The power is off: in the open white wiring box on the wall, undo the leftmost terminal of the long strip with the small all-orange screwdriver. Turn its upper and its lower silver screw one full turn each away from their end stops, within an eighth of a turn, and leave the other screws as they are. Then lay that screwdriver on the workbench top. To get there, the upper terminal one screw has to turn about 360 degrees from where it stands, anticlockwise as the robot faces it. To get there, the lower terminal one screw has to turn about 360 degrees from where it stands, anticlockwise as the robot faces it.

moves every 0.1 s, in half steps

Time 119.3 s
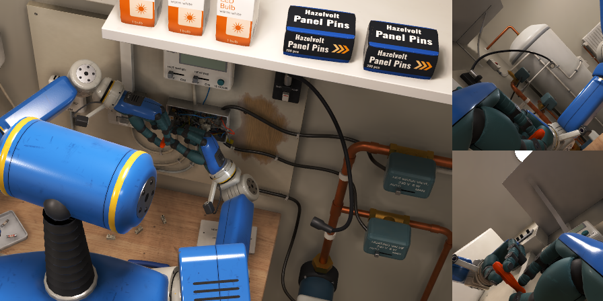C545 R488802558406481529519402496006t517532625i518561626m506545563e522823469 L484800551546588491413547518000t517464624i517444625m506455563e390780501

Rt499500500i499501500m500499505
Rm500500506
Ri498500500m500500506
Rt499501500m500500502
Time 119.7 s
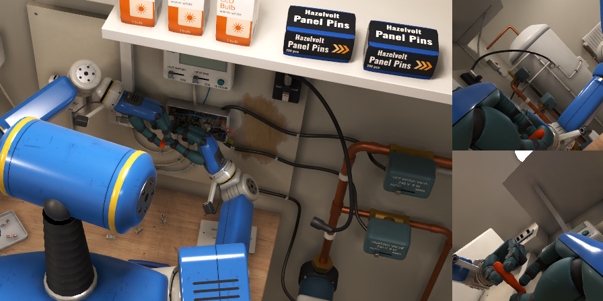C545 R488802558406481529519402496006t516532625i516562626m507544570e522823469 L484800551546588491413547518000t517464624i517444625m506455563e390780501

Rt499506500i500493500m500499505
hold
Rt500506499i501492499
Rt500502499i501495498
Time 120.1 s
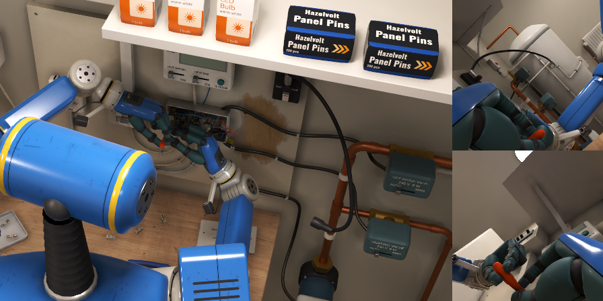C545 R488802558406481529519402496000t515536625i516558627m507543574e522823469 L484800551546588491413547518000t517464624i517444625m506455563e390780501

Rt501508497i502489496m500500499
Rt501514495i503483494m500500497
Rt501518493i503480492
Rm500500497
Rm500500497
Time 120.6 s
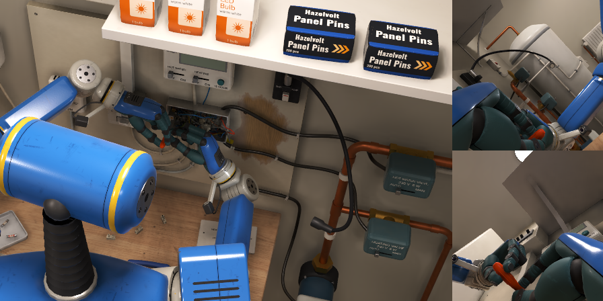C545 R488802558406481529519402496000t515537624i516556626m507543570e522823469 L484800551546588491413547518000t517464624i517444625m506455563e390780501

Rt502517494m500500497
Rm500500497
hold
Rm500500497
hold
Rm500500497
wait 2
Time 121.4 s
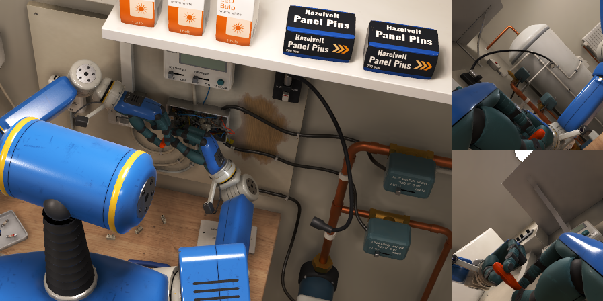C545 R488802558406481529519402496000t515537624i516556626m507544564e522823469 L484800551546588491413547518000t517464624i517444625m506455563e390780501

Rt503526489i505472487m500501499 Lt503475489i504524488
Rt504534483i507465480 Lt504467484i505531482
Ri507464480m500501499 Lt504467483i506532482
Ri507464479 Lt504466483
R499498502
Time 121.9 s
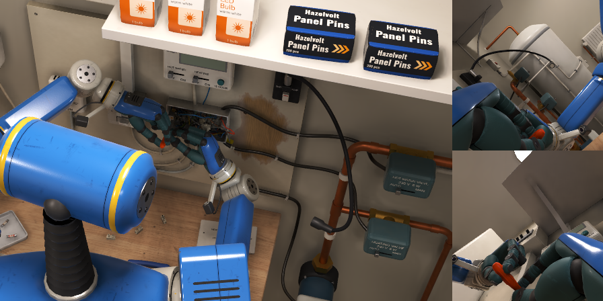C545 R488802558406481529519402496000t515538624i516555626m507545563e522823469 L484800551546588491413547518000t517463624i516445625m506455563e390780501

L500496504t504467483
R499498504 L500496506
R500498504 L501498507
R500500506
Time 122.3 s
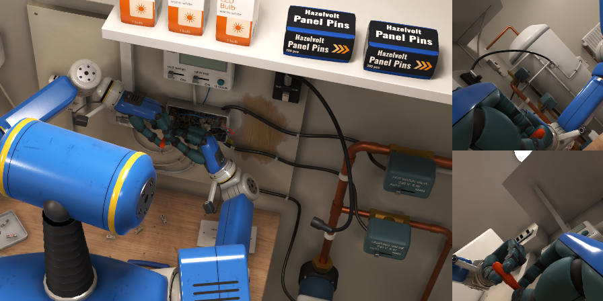C545 R488802558406481529519402496000t516538624i516555626m507545563e522823470 L484800551546588491413547518000t517463624i517445625m506455563e390780502

R499500508 L501500509
hold
R500500506
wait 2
R499498508499500493500 L498500510499500493500
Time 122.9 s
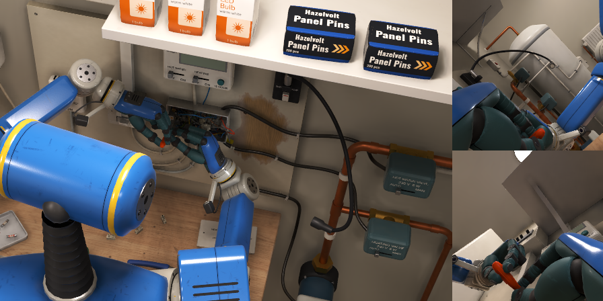C545 R488802558406481529519402496000t516538624i516555626m507545563e522822471 L484800551546588491413547518000t517463624i517445625m506455563e391780502

R501498509496500488500 L497500512497500486500
R501498509496500483500 L497502512496498483500
R500498511496502483500 L499504513496498483500
R502498512497502481500 L498504514497498481500
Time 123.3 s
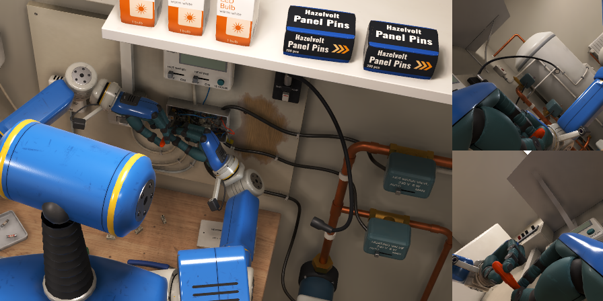C545 R488801559405490529510401497000t517537624i516555626m507545563e525823470 L484800551554584489418555517000t518463624i517444625m506455563e391784501

R502500512496502483500 L498504514498498484500
R501500513496500488500 L498504514498498488500t502467483i507533481
hold
hold
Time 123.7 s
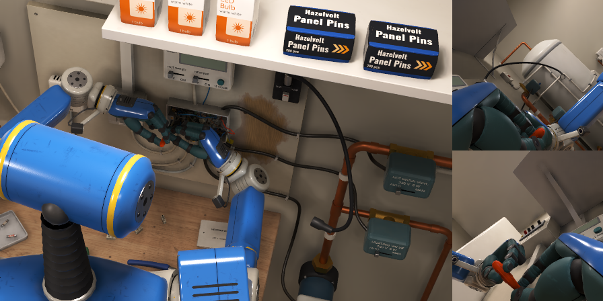C545 R488801559404498529502400499000t517537624i517555626m507545563e528822470 L483800551560579487423561517000t518463624i516444625m506455563e391787500

R502504512
Lt502468484i507533481
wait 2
R502502512498502495500 L501502513499498493500e500500500
R502500512496502488500 L500504515498498488500
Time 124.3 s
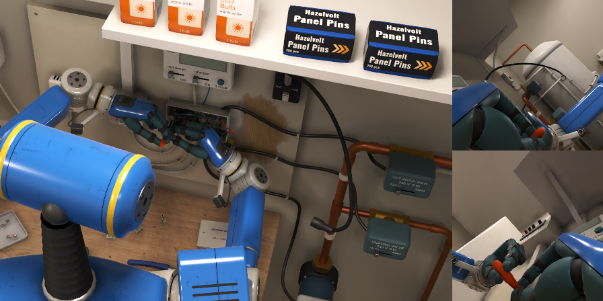C545 R488801559404500529500400499000t517537624i517555626m507545563e528822469 L483800551562577487424563517000t518463624i516444625m506455563e391787499

R502500512496502483500 L498506514497498486500
R502500512495502485500 L498506514497498486500
R502502512497502490500 L500504515498498488500t501468484
hold
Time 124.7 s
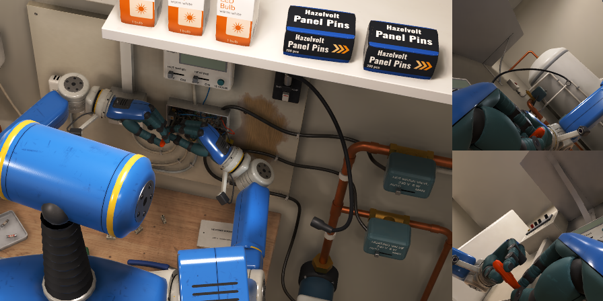C545 R488801559405508529492400501000t517537624i517555626m507545563e531823469 L483800551568572486430569516000t518462624i516444625m506455563e392790498

L501502513499496497500
hold
hold
hold
R502502512498500495500 L500504515498498495500
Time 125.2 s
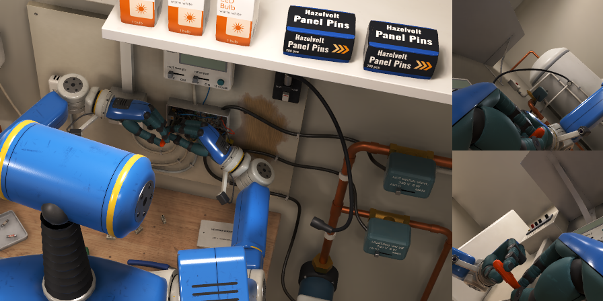C545 R488801559405508529492400501000t517537624i517555626m507545563e531822469 L483800551568572486430569515000t517462624i516444625m506455563e391790498

R502502512496500488500 L500506515496498488500t500469484i507534480
R502502512496502483500t501534482 L500506515496498483500
R502502512495502485500 L498506514498498484500
R502502512 L500504515497498490500
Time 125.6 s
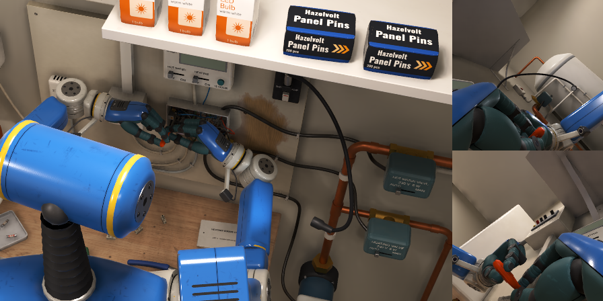C545 R488801559406517529483401503000t517537624i517555626m507545563e534822468 L483800551573566485435575514000t517462623i516443625m506455563e393793497

L500504515498498495500
R502504512499502497500
hold
hold
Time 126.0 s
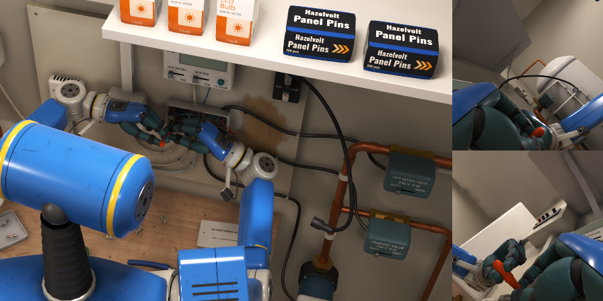C545 R488801559406519529481402503000t517537624i517555626m507545563e534822468 L483800551575565484437576514000t517462623i516443626m506455563e393793497

R502502512499500493500 L503502514500498496500
R502502512497500486500 L501504513499498493500
R502500512494502483500e527490502 L501504513497498490500t500470485
R502502512494502483500e527490502
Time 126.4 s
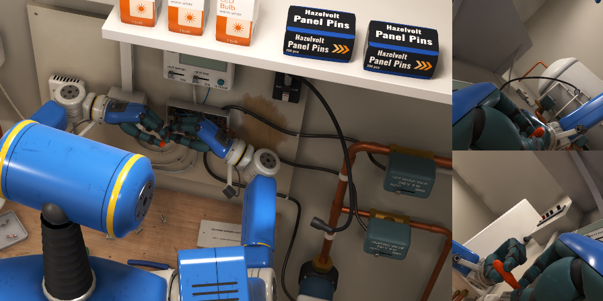C545 R488801559408525528475403505000t517537624i517555626m507545563e537821468 L483800551577562484439578514000t517462623i516443626m506455563e394795496

R502502512496502488500 L501502513498498495500
hold
hold
hold
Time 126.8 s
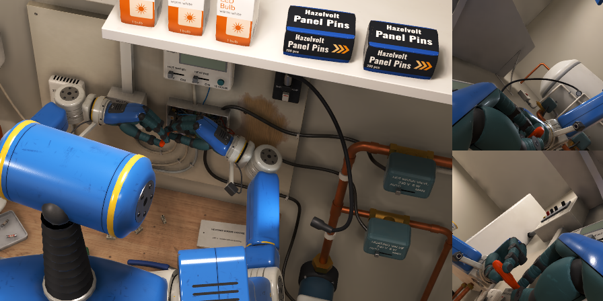C545 R488800559409530528470405506000t517537624i517555626m507545563e539820468 L483800551578561483441579513000t517462623i516443625m506455563e394795496

hold
R502508512501500509500 L504500512501498507500
R503510510504500517500 L506498511503498519500t499470485i507535479
R501510509504502523500t500534482 L506496511505498526500
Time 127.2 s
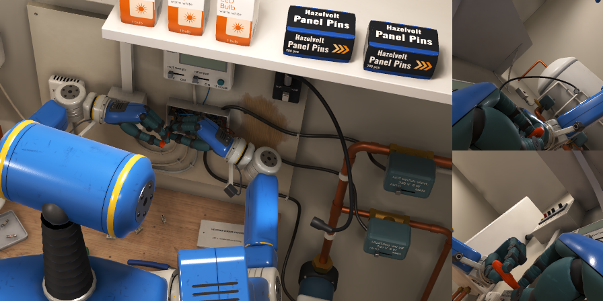C545 R488801559407525528475403504000t517537624i517555626m507545563e537821468 L483800551574565484436576514000t517462623i516443625m506455563e393794497

R501510509504502523500 L504496510505496526500
R500510506503502525500 L504496510505496526500
R499508508504500523500 L504496510505498526500
R498508506504500523500 L505496509507498526500
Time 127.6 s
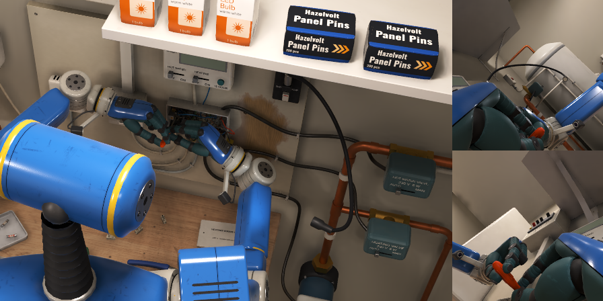C545 R488801559405509529491400502000t516538624i517555626m507545563e532823468 L483800551561578487424563516000t517462623i516444625m506455563e391788499

R500506506504500523500 L505496509506498524500e497460514
R498506506502502516500 L503498508504498517500
hold
R498502506
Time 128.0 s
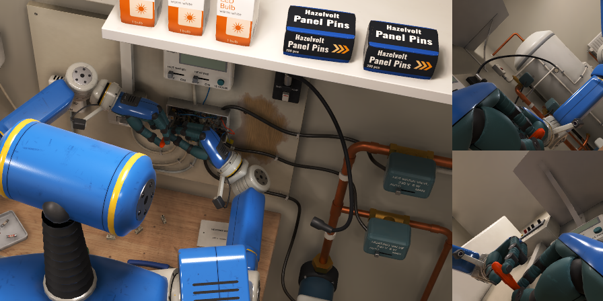C545 R488801558404498529502400500000t516538624i517555626m507545563e528823468 L484800551552585489417553518000t516463624i517445625m506455563e390782501

R498500506500500500500t501533483i507465480
Rt500528487i506470484
Rt499523490i505474487m500500501
Rt499519493i504479491
Rt498514495i503483493m500499503
Rt497511496i502487495m500499503
R498502506500504500500
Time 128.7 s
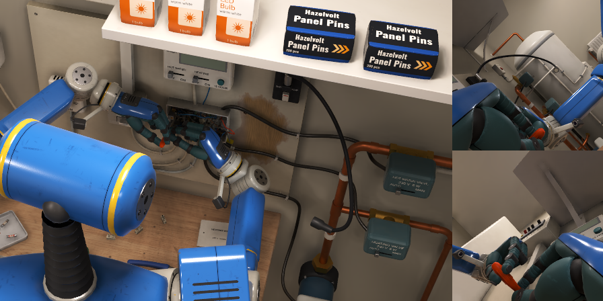C545 R488801558404498529502400500000t515537624i516556626m507544566e528823468 L484800551552585489417553518000t516463624i517445625m506455563e390782501

R498502506500508500500t498513496i503485495m500500502
R499502504500512500500t498513495i503484494
R499500504500514500500t498514495i503483493
R497500503500514500500t498515495i502482493
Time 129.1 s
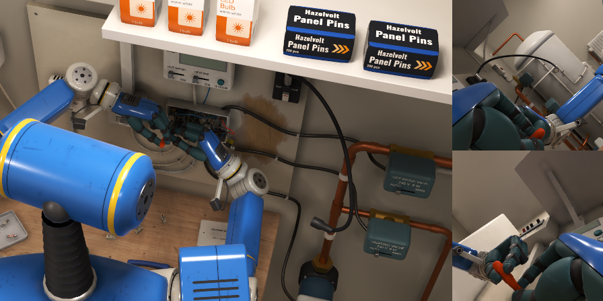C545 R488801558406498535502400499000t515537624i517556626m507544567e527826465 L484800551552585489417553518000t516463624i517445625m506455563e390782501

R497500503500514500500t499516494i503481492
R499502504500512500500t499518493i504480492
hold
Rt499520493i502478491
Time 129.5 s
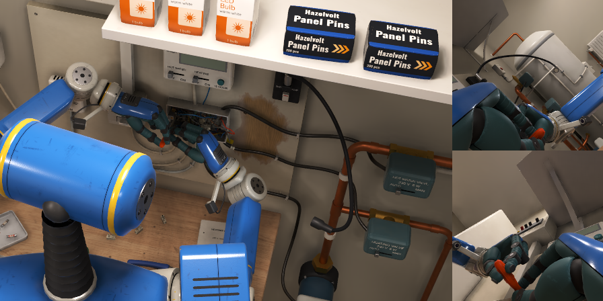C545 R488801558409498541502400499000t515537624i516556626m507544568e525828462 L484800551552585489417553518000t516463624i517445625m506455563e390782501

Rt499520492i504477490m500500499
Rt500521491i504476489
hold
Rt500523491i503474488
hold
Rt500525490i504473487m500500499
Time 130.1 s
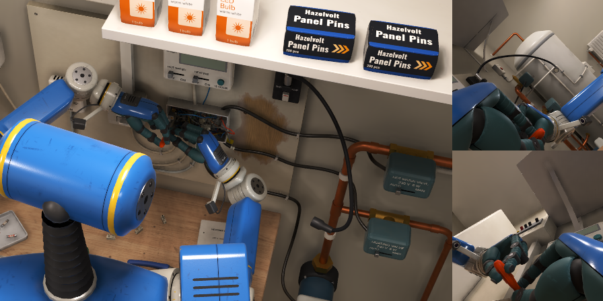C545 R488801558409498542502400499000t515537624i517555626m507544567e525828462 L484800551552585489417553518000t516463624i517445625m506455563e390782501

Lt499476490i505527486
Lt499491497i501510496
L502500505t500501500i500499500
Rt500520492i504478490 Lt500503500i500497500
Rt499515494i503483493 L501500503t500504499i500495500
Rt499510497i502488496m500500501 Lt498504499i499492500m500500502
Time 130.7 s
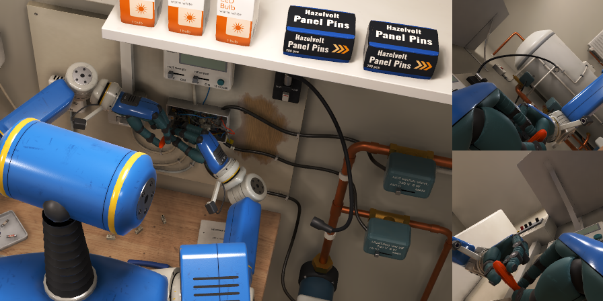C545 R488802558409498542502400499000t515537624i517555626m507544566e525828462 L484800552552585490417553517005t517469624i516442625m506455563e390782501

R500498504t498506498i501492497m500500502 L500500500499500497500t498503500m500501507
Rm500500503 L498500499497500490500t498502500i499496500m500501505
L495502496495500481500t498501500m500502505
Rt498508498m500500502 L493504495495500470500m500501504
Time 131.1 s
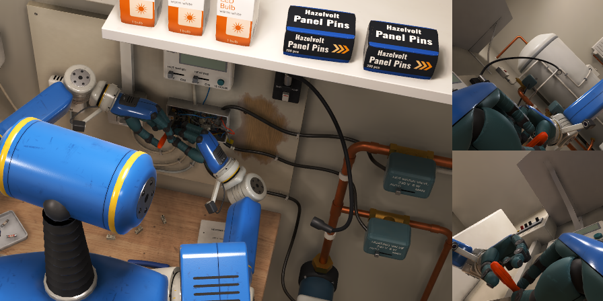C545 R488802559409498542502400499000t516536625i516554626m507544568e525828462 L484800551557582488420558516011t515472624i515435625m506457569e389785500

R501498503t498508497i501493498m500500502 L493504495493500463500t499499500
L494504493492500462500
L494504493493500465500m500499502
Rt499506498 L496504494495500470500t501498500
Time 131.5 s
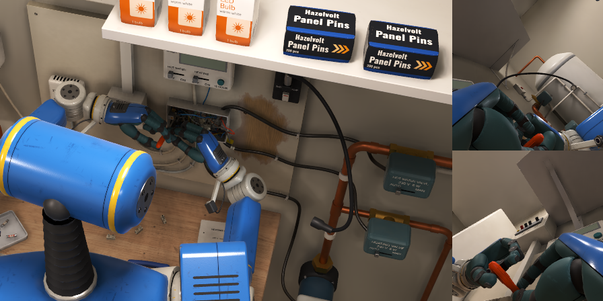C545 R488802559409498542502400499000t514539623i517553625m507544570e525828462 L483801550575565485437576513011t514472624i515435625m506457572e390796495

Rt502504499 L498502495496500477500m500499502
L500500496497500486500
Rt501501501i500499500m499500504
hold
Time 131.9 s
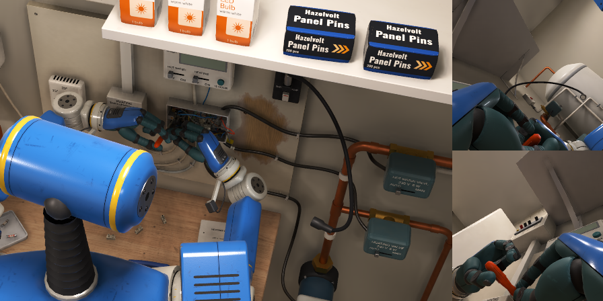C545 R488802559409498542502400499000t515540624i517552625m506544571e525828462 L483801550582556484446583511010t515471624i515435625m506457574e392800493

Rt500502501
Rt501503499i501496499m500500501
Rt502517493i503482492m500500498
Rt504529485i506470484m501500497
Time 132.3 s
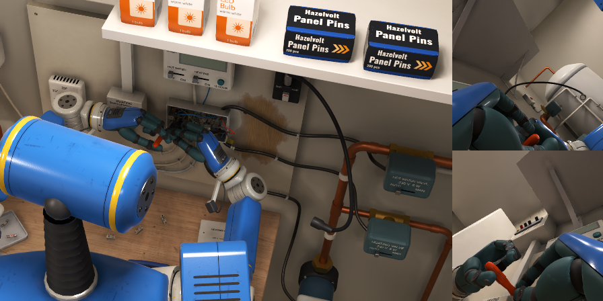C545 R488802559409498542502400499000t515540624i517552625m506544574e525828462 L483801550581556483446583511010t515471624i515435625m506457574e392800493

Rt505533482i506466480
Ri506467480m500500497
Rm500500497
R501496496t509523488i504477486m500500498
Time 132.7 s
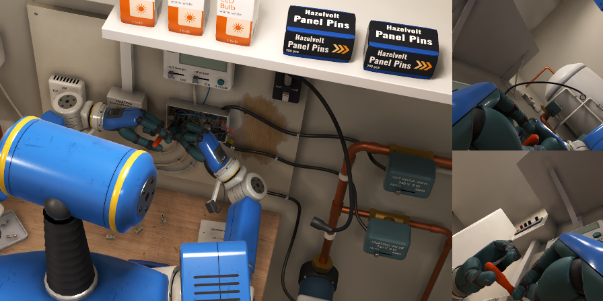C545 R488802559409498542502400499000t509552619i519537620m506544570e525828462 L483801550581556483445583511010t515471624i515435625m506457574e392800493

R504496495t507497501i499507502m500500501
R509498495t504479506i496526507m500499504
R509498493t504476506
R506498491502496505500i496526507m500500503
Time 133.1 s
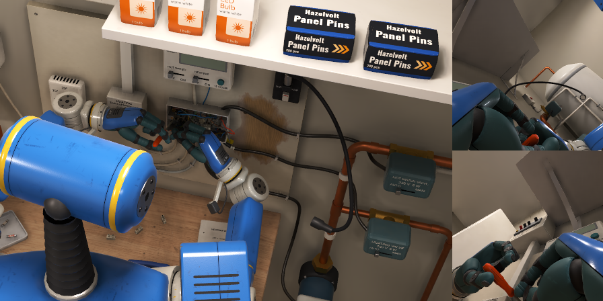C545 R490802559409498542502400499000t508544620i518545620m506544573e526828461 L483801550581556483445583511010t515471624i515435625m506457574e392800493

R499500491504492512500i497520505
R496504490508486523500t504495501m500500501
R494508487510482528500
R493508486511480530500
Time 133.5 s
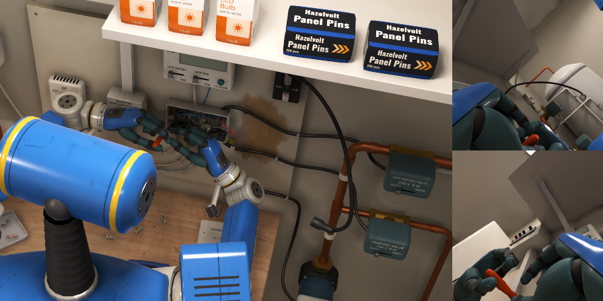C545 R490803557407487536512401496009t514530624i515564625m506544574e523826465 L483801550581556483445583511010t515471624i515435625m506457574e392800493

R493508486510480530500
R493506486508482527500
R494504489508486523500
R490500492505490515500
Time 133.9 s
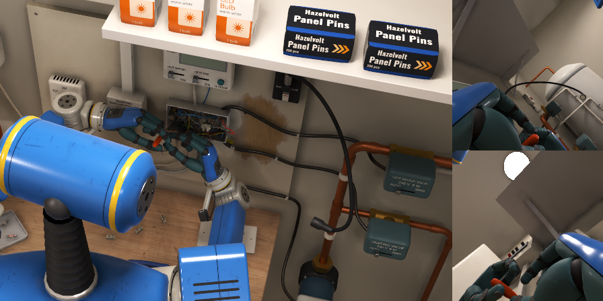C545 R489804555408467523532406493010t515529624i515565625m506544574e518821472 L483801550581556483445583511010t515471624i515435625m506457574e392800493

R486494497
R483490500
R483488500
R485490500
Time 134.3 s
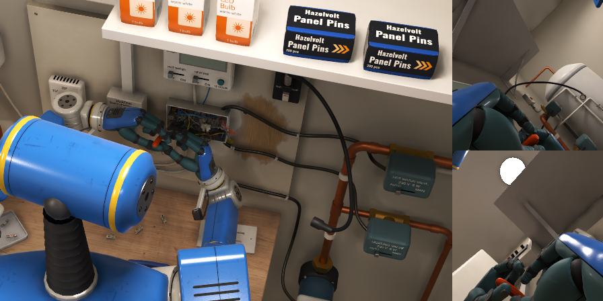C545 R486803555409463519537407492010t515529624i515565625m506544574e517820474 L483801550581556483445583511010t515471624i515435625m506457574e392800493

R487492499
R492494499
hold
R499496497
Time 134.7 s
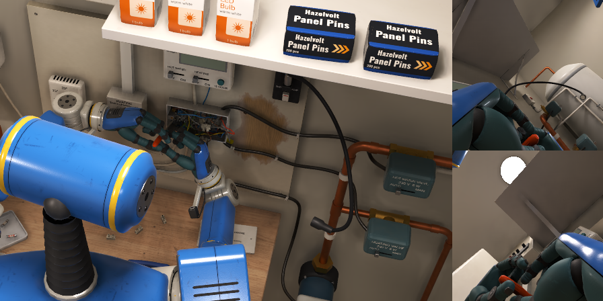C545 R484802555409463519536407492010t515529624i515565625m506544574e516820474 L483801550581556483445583511010t515471624i515435625m506457574e392800493

hold
hold
R497494497
hold
R497494497
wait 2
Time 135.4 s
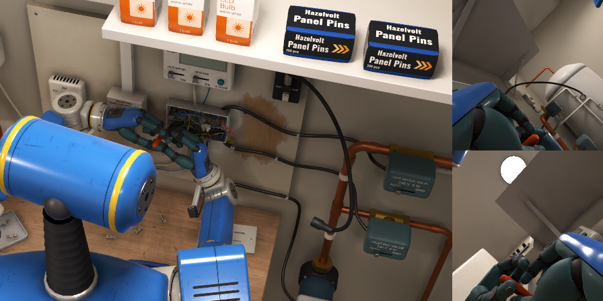C545 R483802555409463519536407492010t515529624i515565625m506544574e515820474 L483801550581556483445583511010t515471624i515435625m506457574e392800493

hold
Rt500505500i500496500
hold
Ri500496500
Rt500503500i501496500
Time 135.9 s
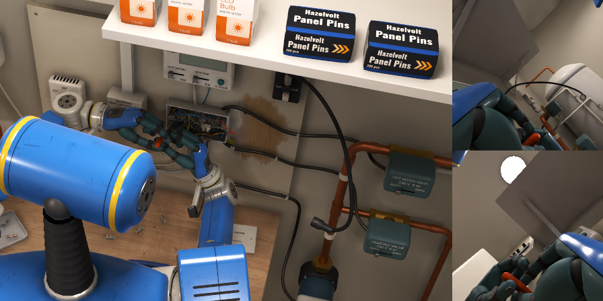C545 R483802555409463519536407492003t515534624i516561625m506544574e515820474 L483801550581556483445583511010t515471624i515435625m506457574e392800493

Rt500503500i501496500
Ri500496500
Rt500503500i500496500
Rt499498500i500496500
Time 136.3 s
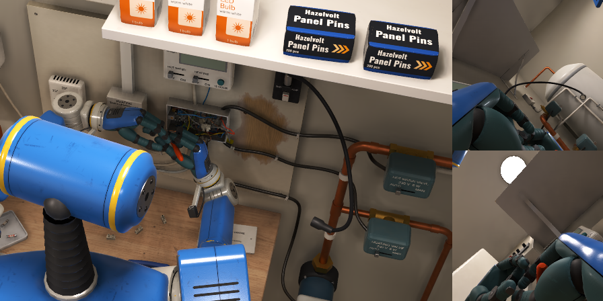C545 R483802555409463519536407492000t516536624i516556625m506544574e515820474 L483801550581556483445583511010t515471624i515435625m506457574e392800493

Ri501495500
Ri501495500
Rt500505499i500497499m500500499
Rt501511497i501493496m500500497
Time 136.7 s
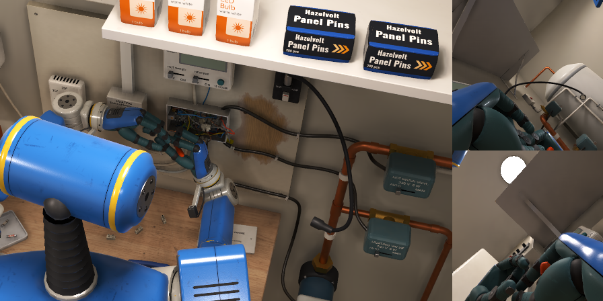C545 R483802555409463519536407492000t515535624i517552626m506544574e515820474 L483801550581556483445583511010t515471624i515435625m506457574e392800493

Rt502517495i503487494
Rt502515495i503488494m500500497
Rt501507499i500495498m500500497
Rt500503499i498497499m500500497
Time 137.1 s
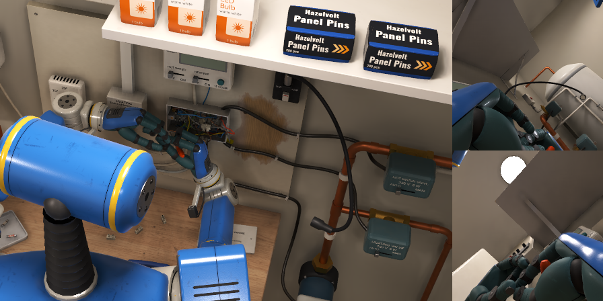C545 R483802555409463519536407492000t516541623i521550625m506544571e515820474 L483801550581556483445583511010t515471624i515435625m506457574e392800493

Ri497497499m500500497
Rm500500497
Rt500502499i500498499m500500497
Rt500501499m500500497
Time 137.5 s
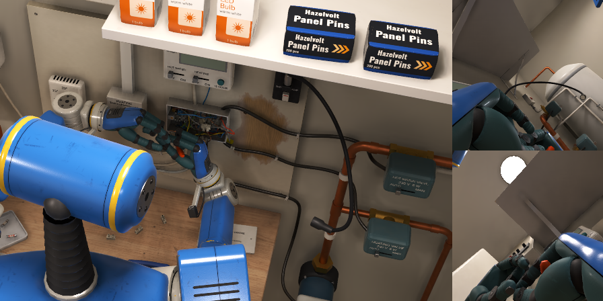C545 R483802555409463519536407492000t515539623i517551625m506545566e515820474 L483801550581556483445583511010t515471624i515435625m506457574e392800493

Rm500500499
Ri500499500
Rt500501500m500500501
Rm500499502
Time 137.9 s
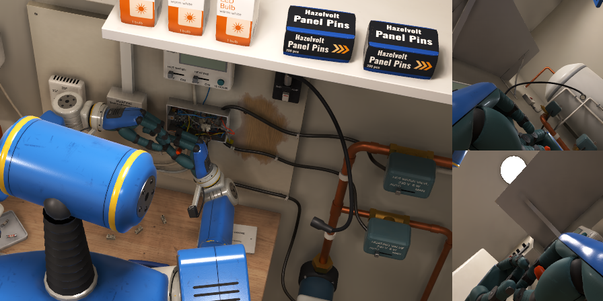C545 R483802555409463519536407492000t515539623i517552625m506545566e515820474 L483801550581556483445583511010t515471624i515435625m506457574e392800493

Rt501505499i501495498
Rt502511497i502490496
Rt501509497i501491496m500500497
Rt500503499i500497499
